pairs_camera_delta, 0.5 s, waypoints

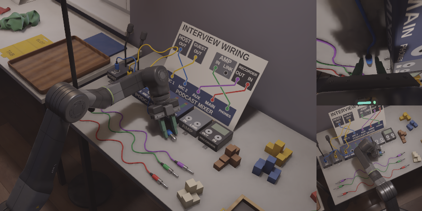R 46 104 1361, 25 95 21, 86 -31 41, 33. Base. Camera 974, 4 -76 -65

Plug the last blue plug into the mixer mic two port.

position x=+0 y=+0 z=+0 grip=-33 | base forward=+0 left=+0 turn_left=+0.0
